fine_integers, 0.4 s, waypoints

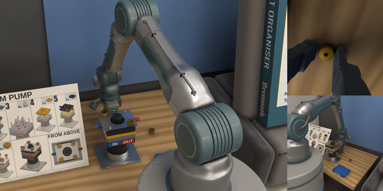R 612 123 17, 0 -1 -100, 100 7 0, 31. Base. Camera -619 366 1086, 77 -24 -59, -26 -96 5
61209,12292,1717,21393,22936,-41,3114,0,0,0

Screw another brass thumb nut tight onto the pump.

60979,12224,1240,21398,22932,52,1914,-21,-8,2
